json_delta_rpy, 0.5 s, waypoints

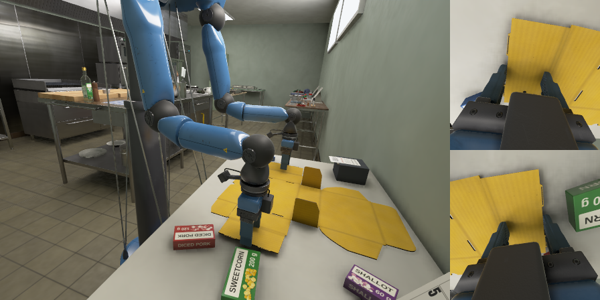R 467 -286 23, 0 6 -100, -1 -100 -6, 62. L 473 232 23, 0 -5 -100, -1 -100 5, 62. Base. Camera 577 -750 400, -37 87 -32, 91 40 5

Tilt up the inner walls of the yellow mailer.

{"right": {"position": {"x": -0.2, "y": 24.1, "z": 42.8}, "rotation": {"roll": 0.7, "pitch": 0.0, "yaw": 0.1}, "grip": 0.64}, "left": {"position": {"x": -1.5, "y": -23.8, "z": 42.8}, "rotation": {"roll": -0.8, "pitch": 0.0, "yaw": -0.1}, "grip": 0.64}}
